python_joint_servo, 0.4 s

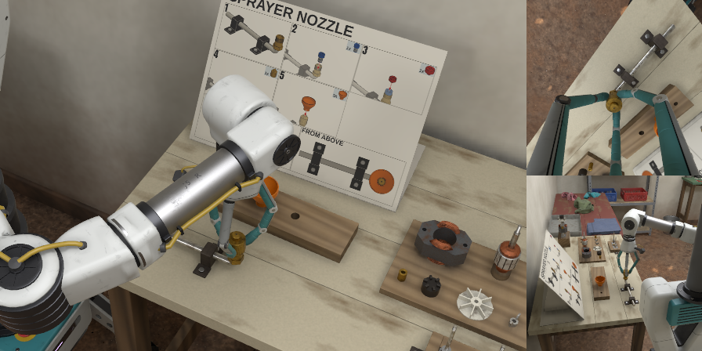R joints 90 22 -77 89 -97 100 147, 541 17 78, 1 1 -100, -15 99 0, 23, tips 0 -18 198, 16 3 198, -14 13 199. Torso joints 263. Camera 890 -743 1123, -26 64 -73, 91 42 5
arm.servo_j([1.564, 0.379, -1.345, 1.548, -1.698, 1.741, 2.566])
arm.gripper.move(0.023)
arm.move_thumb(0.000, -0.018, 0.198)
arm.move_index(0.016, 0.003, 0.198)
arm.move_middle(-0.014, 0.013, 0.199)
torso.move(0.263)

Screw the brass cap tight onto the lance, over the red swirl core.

arm.servo_j([1.563, 0.377, -1.343, 1.544, -1.699, 1.742, 2.609])
arm.gripper.move(0.008)
arm.move_thumb(0.000, 0.003, 0.191)
arm.move_index(-0.016, 0.008, 0.188)
arm.move_middle(0.006, -0.018, 0.186)
